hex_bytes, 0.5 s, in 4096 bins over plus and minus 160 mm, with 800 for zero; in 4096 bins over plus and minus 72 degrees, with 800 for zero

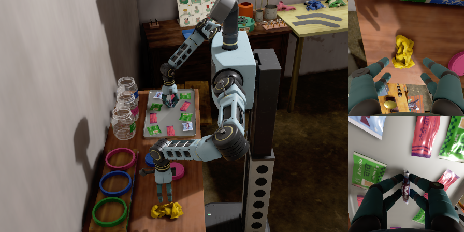R -89 1246 1841, 0 100 1, 98 -1 18, 6, tips 19 -11 130, 19 11 131, -19 11 131, -19 -13 131. L -102 1156 1079, 0 100 0, -4 0 100, 66, tips 19 41 131, 19 -41 131, -19 -41 131, -19 41 131. Base. Camera 1272, -3 59 81, 100 6 0

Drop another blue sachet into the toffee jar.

99C50D4C68018D2801FFF8008008008008008008008008008008008007FC7FF7FF80080080066D800800800800800800800800800800800800800800800
